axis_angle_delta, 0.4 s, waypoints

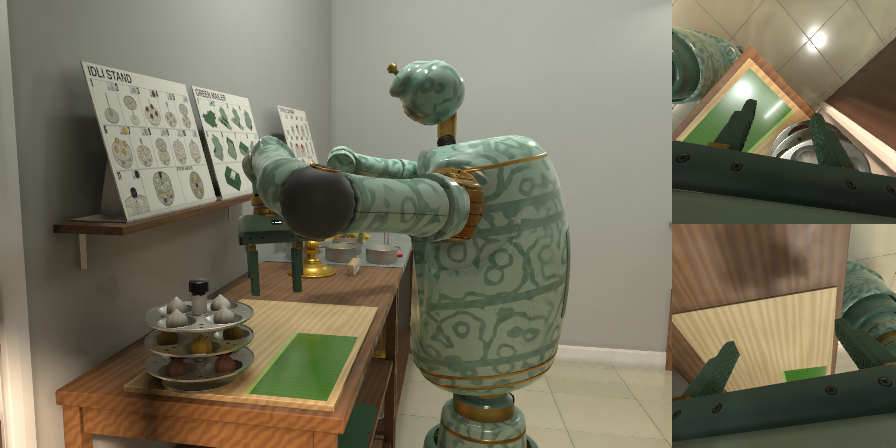R 383 -331 194, 0 17 -99, -100 -7 -1, 110. L 361 299 211, -10 17 -98, 84 55 1, 61. Base. Camera 73 1203 448, 20 -97 -14, -98 -20 1

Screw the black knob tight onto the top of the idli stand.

right position: 0.0 0.0 0.0
left position: -0.2 0.0 -0.1; rotation: 0.23 0.55 0.81 0.7
base: 0.0 0.0 0.0
